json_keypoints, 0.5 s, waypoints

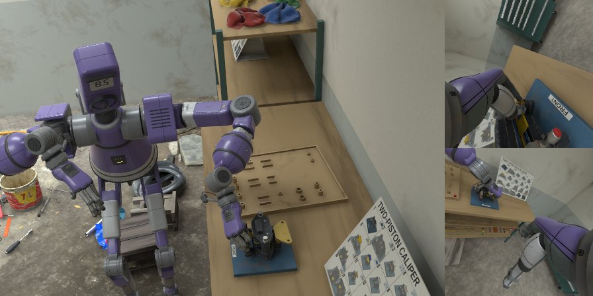R 481 -54 1089, 0 1 -100, 67 74 1, 96, tips 15 -12 123, 21 106 124, 4 106 125, -13 107 122. L 568 399 894, 16 48 -86, -97 25 -4, 2, tips 16 -34 124, 16 -58 125, 6 -44 66, -10 -40 58. Base. Camera 1687 238 2014, -83 8 -55, 15 99 -7
{"right": {"points": [481.0, -55.1, 1209.4, 442.0, -97.2, 1089.1, 520.2, -11.5, 1089.7], "thumb": [15.0, -12.0, 123.1], "index": [21.1, 105.6, 124.2], "middle": [4.0, 106.3, 125.3], "ring": [-12.5, 106.7, 121.6]}, "left": {"points": [548.4, 341.4, 997.7, 556.9, 401.8, 893.7, 578.6, 396.1, 894.7], "thumb": [15.9, -33.9, 123.6], "index": [15.7, -58.4, 125.4], "middle": [6.5, -44.4, 66.3], "ring": [-9.7, -40.0, 58.2]}, "base": [0.0, 0.0, 0.000]}

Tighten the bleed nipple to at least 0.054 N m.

{"right": {"points": [481.4, -55.3, 1209.2, 442.3, -97.3, 1088.9, 520.5, -11.6, 1089.5]}, "left": {"points": [610.6, 353.6, 997.5, 560.9, 389.7, 893.5, 580.6, 409.5, 894.7], "thumb": [15.7, -30.1, 123.7], "index": [15.8, -60.3, 124.9], "middle": [6.5, -44.5, 66.7], "ring": [-9.7, -40.6, 57.7]}}
